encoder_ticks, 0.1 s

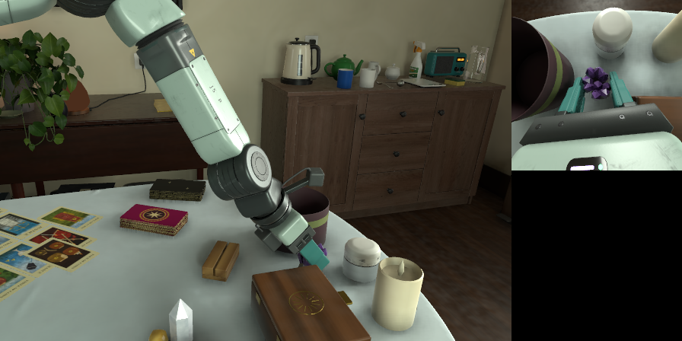R joints -17 69 -17 87 -35 -16 -136, 662 39 38, 62 7 -78, 15 -99 3, 45. Camera 371 -524 446, 29 88 -37, 95 -30 3
1854,2828,1859,3036,1645,1861,505,45

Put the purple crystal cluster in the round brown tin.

1871,2747,1888,3082,1598,1897,514,35
